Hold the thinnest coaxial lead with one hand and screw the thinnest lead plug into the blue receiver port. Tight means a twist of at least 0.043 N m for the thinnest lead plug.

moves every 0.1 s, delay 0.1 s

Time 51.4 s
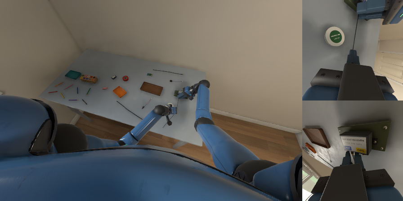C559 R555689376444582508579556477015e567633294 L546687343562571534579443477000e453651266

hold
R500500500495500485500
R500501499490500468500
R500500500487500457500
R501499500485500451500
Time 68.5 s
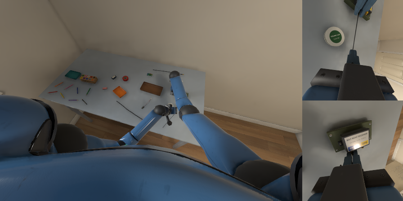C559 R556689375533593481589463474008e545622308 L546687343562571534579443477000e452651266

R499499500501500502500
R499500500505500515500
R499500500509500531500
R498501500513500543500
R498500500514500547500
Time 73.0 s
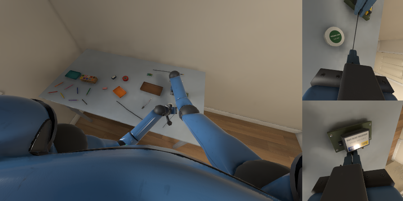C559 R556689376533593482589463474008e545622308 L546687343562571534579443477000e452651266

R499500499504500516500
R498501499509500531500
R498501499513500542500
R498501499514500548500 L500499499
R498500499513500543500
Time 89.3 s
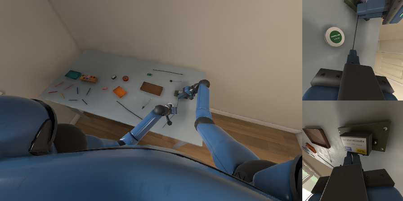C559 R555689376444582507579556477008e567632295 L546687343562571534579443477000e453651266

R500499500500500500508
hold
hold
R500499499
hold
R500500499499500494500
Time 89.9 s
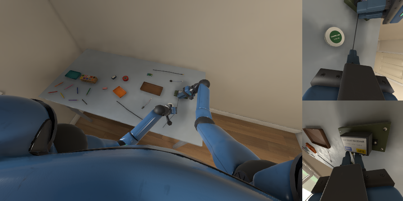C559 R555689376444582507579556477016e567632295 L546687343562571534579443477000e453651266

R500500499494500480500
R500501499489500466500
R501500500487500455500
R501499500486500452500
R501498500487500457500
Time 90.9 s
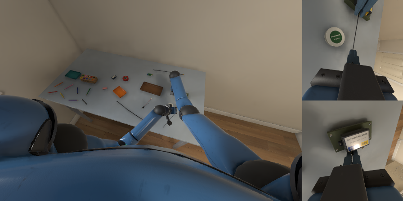C559 R556689375533593482589463474008e545623307 L546687343562571534579443477000e453651266

hold
R500499500500500502500
R500499500502500509500
R500499500505500517500
R500499500508500523500
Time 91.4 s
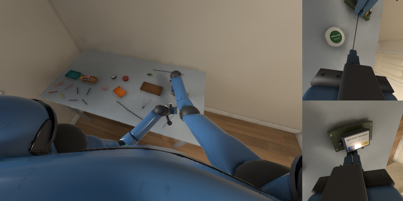C559 R556689375527595483592469474008e547624306 L546687343562571534579443477000e453651266

R500499500508500525500
R500499500507500523500
R500499500506501517500
R500499500503501508500
hold
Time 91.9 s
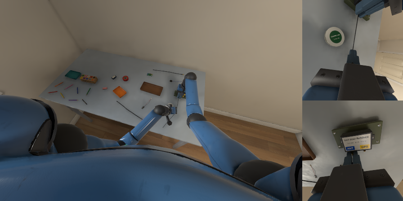C559 R556689376486599495595513472008e557631299 L546687343562571534579443477000e453651266

hold
R500499500502500507500
R500499500504500514500
R499499499506500519500
R499500499507500522500
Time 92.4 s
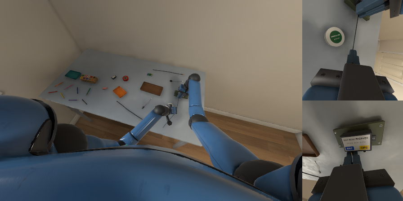C559 R556689376470595499592528473008e562632296 L546687343562571534579443477000e453651266

R499500499506500521500
R500499499505500517500
R500499499503500509500
R500499499501500503500
hold
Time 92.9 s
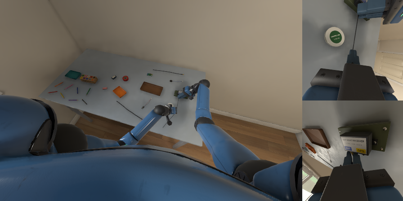C559 R555689376444582507579556477008e567633295 L546687343562571534579443477000e453651266

hold
hold
hold
hold
hold
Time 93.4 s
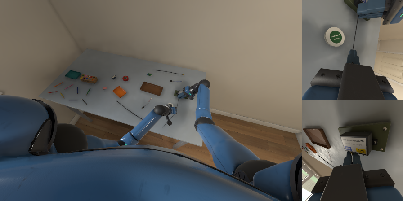C559 R556689376443582507579557477008e567633295 L546687343562571534579443477000e453651266

hold
hold
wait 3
R500499499500500500510
R500499499500500500507
hold
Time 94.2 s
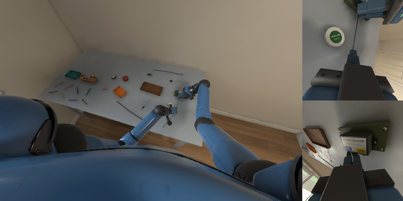C559 R556689376444582508579557477008e567633295 L546687343562571534579443477000e453651266

hold
R501497499 L500501499500500502500
R505492498 L500503500501500506500
R509487496501500498500 L501505500503500511500
R512484494501501495500 L501507500505500516500
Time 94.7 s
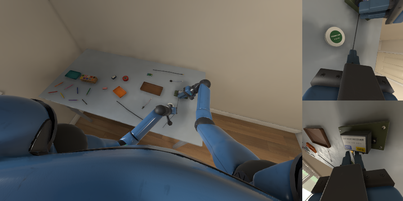C559 R557687375444582508579557477015e567633294 L546688343559573535581446476000e454650267

R513485492502502491540 L501507500505500516520
R513487491503503487540 L501505501504500513500
R512488491504504484540 L500503500502500508500
R512488492504504484540
R511490492504503486540 L500500500500500501500
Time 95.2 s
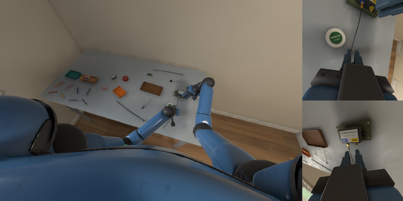C559 R564680371461591515588541476026e564638287 L546691343540582540591469473019e460649271

R509492494503503489540
R506495496502502493539
R503498498
R501500500500500499500 L499496500
L498490500
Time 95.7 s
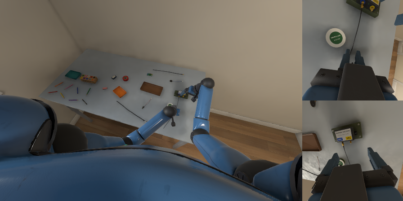C559 R568676369478595521593527473094e562641282 L546691343539583540592470473020e460649271

L496483501502500500540
L491478503505499499540
L486477504507497498540
L483477505508497497540
L484479504508497497540
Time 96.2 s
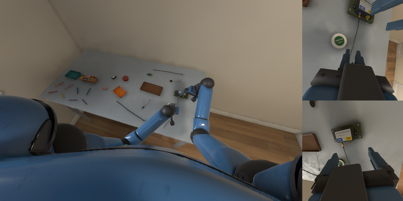C559 R568676369479596521593526473094e562641282 L542682344539579546592470473020e457650269

L487483504506498498540
L492490503504499499540
L496496501502499500534
hold
hold
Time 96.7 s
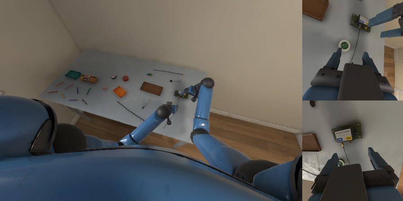C559 R568676369479596521593526473094e562641282 L536675346540573555592470473074e453651265

hold
hold
hold
hold
hold
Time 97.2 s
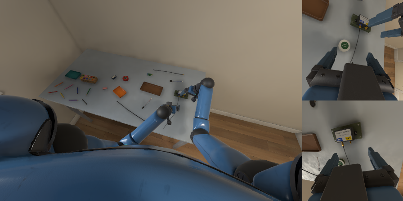C559 R568676369479596521593526473094e562641282 L536675346540573555592470473094e452651265

hold
hold
hold
hold
hold
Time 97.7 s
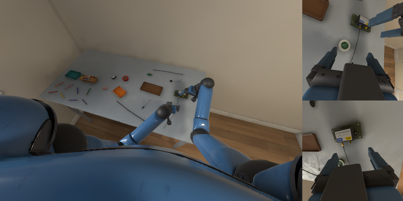C559 R568676369479596521593526473094e562641282 L536675346540573555592470473094e452651265

done
